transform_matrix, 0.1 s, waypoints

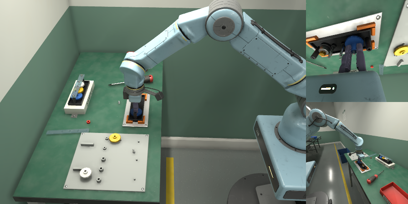R 653 -86 39, 1 0 -100, 0 100 0, 13. Base. Camera 555 698 741, 3 -76 -65, -100 -4 0
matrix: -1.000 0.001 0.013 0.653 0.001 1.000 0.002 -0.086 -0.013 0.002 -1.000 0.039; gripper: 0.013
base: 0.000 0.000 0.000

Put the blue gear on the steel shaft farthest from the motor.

matrix: -1.000 0.006 -0.002 0.653 0.006 1.000 0.002 -0.086 0.002 0.002 -1.000 0.038; gripper: 0.023
